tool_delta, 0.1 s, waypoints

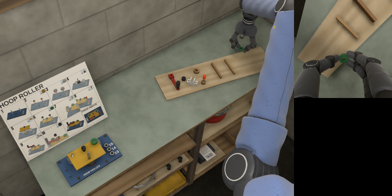R 483 1323 1371, 0 100 0, -85 0 52, 18, tips 0 -21 176, 15 19 178, -15 20 178. Base. Camera 1407, -1 79 62, 100 2 0

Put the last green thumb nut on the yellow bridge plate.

R607542478499500437485t500512496i500493498m500491497 B500500500
